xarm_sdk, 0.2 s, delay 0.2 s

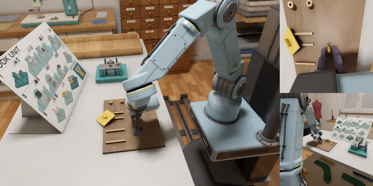R 497 165 36, 7 -42 -91, -98 -18 0, 15. Camera 533 727 542, -8 -81 -59, -99 12 -3
arm.set_servo_cartesian([497.3, 164.7, 36.1, 179.8, -25.1, -79.5])
arm.set_gripper_position(172)

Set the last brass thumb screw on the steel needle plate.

arm.set_servo_cartesian([503.1, 150.1, 90.1, 163.2, -24.1, -55.9])
arm.set_gripper_position(117)
